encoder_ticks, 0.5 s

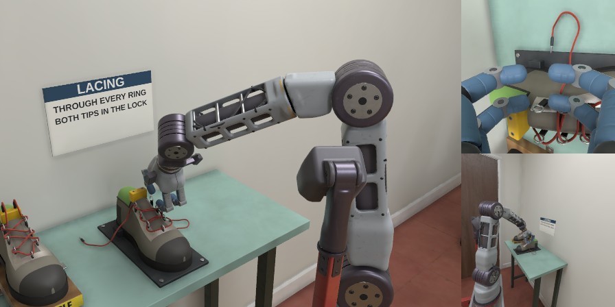R joints -47 3 112 -35 51 -119, 737 283 120, 53 -9 -84, -85 -11 -52, 20, tips 18 -18 131, 18 18 131, -18 18 131, -18 -18 131. Torso joints 174. Base. Camera -189 696 697, 76 -51 -41, -55 -84 2
1514,2079,3327,1648,2628,694,20,18,-18,131,18,18,131,-18,18,131,-18,-18,131,174,0,0,2048

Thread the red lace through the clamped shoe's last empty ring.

1514,2079,3327,1647,2628,695,4,18,-10,131,18,9,131,-18,8,131,-18,-9,131,174,0,0,2048
